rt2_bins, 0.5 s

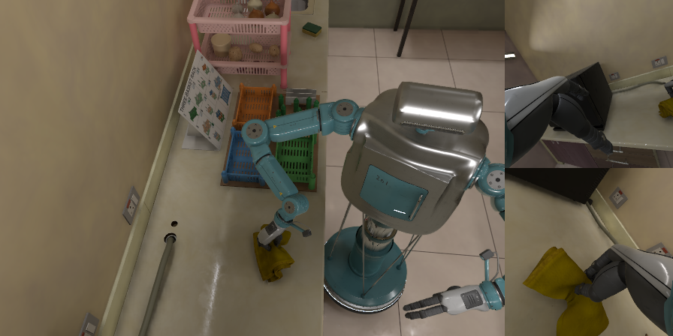R 456 -278 104, -1 1 -100, 84 -54 -1, 7, tips 19 27 125, 21 51 126, 4 49 126. L 481 202 395, 18 -51 -84, -79 44 -44, 96, tips 15 12 123, 21 -106 124, 4 -106 125. Base. Camera 928 68 1418, -45 -37 -81, -56 82 -6

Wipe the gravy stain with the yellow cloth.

0 113 55 160 128 127 107 255 128 128 128 128 128 128 128 128 128 128 128 128 128 128 128 0 128 128 128 128 128 128 128 128 128 128 128 128
